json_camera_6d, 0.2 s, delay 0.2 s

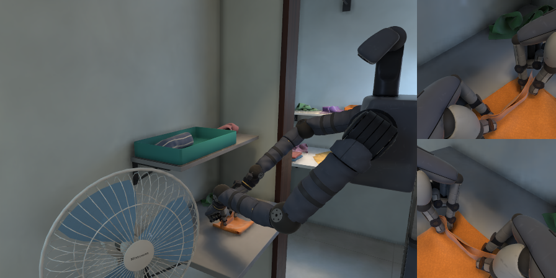R 116 347 1393, -3 98 -19, -96 3 29, 0, tips 15 41 125, 18 54 126, 6 45 63, -10 43 56, -22 42 51. L 65 364 1320, 35 86 37, 63 7 -77, 0, tips 14 -40 125, 16 -54 126, 6 -45 63, -10 -43 56, -22 -42 51. Base. Camera 1419, 0 -98 -21
{"right": {"position": [0.116, 0.347, 1.393], "rotation": [-0.286, -0.187, -0.940, -0.958, 0.028, 0.286], "gripper": 0.000, "thumb": [0.015, 0.041, 0.125], "index": [0.018, 0.054, 0.126], "middle": [0.006, 0.045, 0.063], "ring": [-0.010, 0.043, 0.056], "little": [-0.022, 0.042, 0.051]}, "left": {"position": [0.065, 0.364, 1.320], "rotation": [0.689, -0.503, 0.522, 0.634, 0.070, -0.770], "gripper": 0.000, "thumb": [0.014, -0.040, 0.125], "index": [0.016, -0.054, 0.126], "middle": [0.006, -0.045, 0.063], "ring": [-0.010, -0.043, 0.056], "little": [-0.022, -0.042, 0.051]}, "base": [0.000, 0.000, 0.000]}

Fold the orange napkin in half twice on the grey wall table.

{"right": {"position": [0.114, 0.349, 1.395], "rotation": [-0.291, -0.184, -0.939, -0.957, 0.040, 0.289], "gripper": 0.000, "thumb": [0.016, 0.055, 0.120], "index": [0.019, 0.037, 0.120], "middle": [0.006, 0.045, 0.063], "ring": [-0.010, 0.044, 0.056], "little": [-0.021, 0.041, 0.051]}, "left": {"position": [0.063, 0.366, 1.322], "rotation": [0.687, -0.500, 0.527, 0.635, 0.059, -0.771], "gripper": 0.000, "thumb": [0.016, -0.055, 0.120], "index": [0.019, -0.038, 0.120], "middle": [0.006, -0.044, 0.063], "ring": [-0.011, -0.044, 0.055], "little": [-0.021, -0.041, 0.051]}, "base": [0.000, 0.000, 0.000]}
